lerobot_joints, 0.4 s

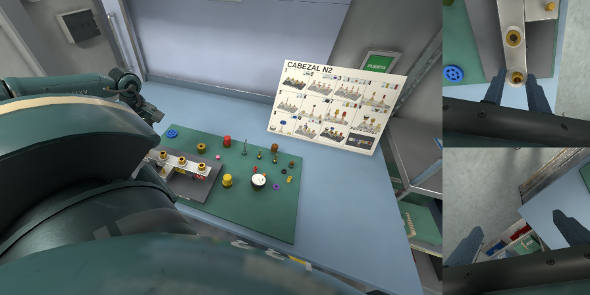R joints 116 57 -94 121 -68 98 -114, 357 -214 330, 0 0 -100, 0 100 0, 110. L joints 89 118 -103 114 -96 78 -86, 207 552 130, -1 0 -100, -99 -14 1, 32. Torso joints 494. Base. Head 47 46. Camera 84 59 563, 47 51 -72, 73 -68 0
{"right_j1.pos": 115.8, "right_j2.pos": 56.5, "right_j3.pos": -93.5, "right_j4.pos": 121.3, "right_j5.pos": -68.4, "right_j6.pos": 97.9, "right_j7.pos": -114.1, "right_grip.pos": 100, "left_j1.pos": 88.9, "left_j2.pos": 118.4, "left_j3.pos": -102.9, "left_j4.pos": 113.9, "left_j5.pos": -95.5, "left_j6.pos": 77.8, "left_j7.pos": -86.0, "left_grip.pos": 29, "t1.pos": 493.8, "forward.pos": 0.0, "left.pos": 0.0, "turn_left.pos": 0.0, "pan.pos": 47.2, "tilt.pos": 45.8}

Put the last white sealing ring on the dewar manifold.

{"right_j1.pos": 115.9, "right_j2.pos": 56.5, "right_j3.pos": -93.5, "right_j4.pos": 121.3, "right_j5.pos": -68.3, "right_j6.pos": 97.9, "right_j7.pos": -114.1, "right_grip.pos": 100, "left_j1.pos": 88.4, "left_j2.pos": 119.0, "left_j3.pos": -104.0, "left_j4.pos": 111.8, "left_j5.pos": -95.7, "left_j6.pos": 76.1, "left_j7.pos": -88.6, "left_grip.pos": 21, "t1.pos": 493.4, "forward.pos": 0.1, "left.pos": 0.0, "turn_left.pos": 0.0, "pan.pos": 47.1, "tilt.pos": 45.8}
